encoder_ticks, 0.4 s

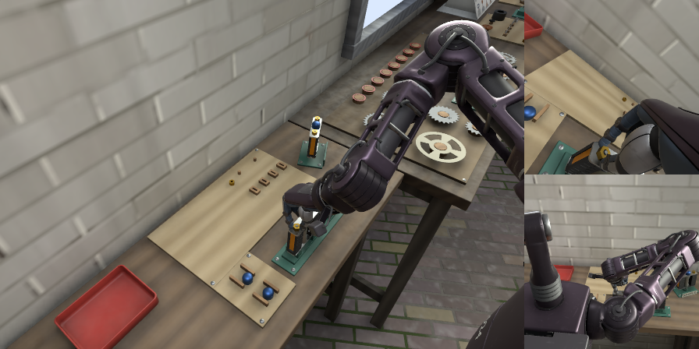R joints 108 39 -125 134 46 -75 114, 436 -110 971, 0 0 -100, 99 -15 0, 1, tips 6 29 105, 19 47 106, 6 38 59, -9 35 52, -18 34 47. Torso joints 695. Base. Camera 223 276 1536, 44 -56 -70, -79 -62 1
3275,2495,626,3569,2574,1193,3346,1,6,29,105,19,47,106,6,38,59,-9,35,52,-18,34,47,695,0,0,2048

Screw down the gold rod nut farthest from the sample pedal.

3274,2495,625,3568,2574,1193,3346,9,10,23,105,16,53,106,6,38,58,-9,35,52,-17,34,47,695,0,0,2048
